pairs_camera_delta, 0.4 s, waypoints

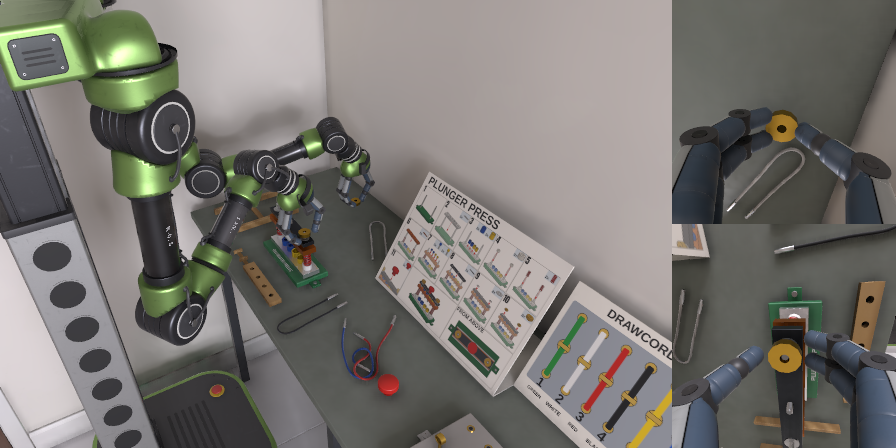R -75 20 1317, 16 77 62, -83 44 -34, 37, tips 0 -28 146, 12 27 146, -12 26 147. L 59 -72 1587, 4 82 57, 85 -33 41, 19, tips 0 19 144, 12 -19 146, -12 -17 145. Base. Camera 1679, -4 -82 -57

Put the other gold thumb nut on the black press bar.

R: position x=-1 y=+0 z=+0 grip=-1 thumb thumb_x=+0 thumb_y=+0 thumb_z=-1 index index_x=+0 index_y=+1 index_z=+0 middle middle_x=+0 middle_y=+0 middle_z=+0 | L: position x=-84 y=-14 z=-75 rotation rx=+0.0 ry=+0.4 rz=+0.4 grip=-15 thumb thumb_x=+0 thumb_y=-16 thumb_z=-6 index index_x=+0 index_y=+17 index_z=-6 middle middle_x=+0 middle_y=+13 middle_z=-4 | base forward=+0 left=+0 turn_left=+0.0
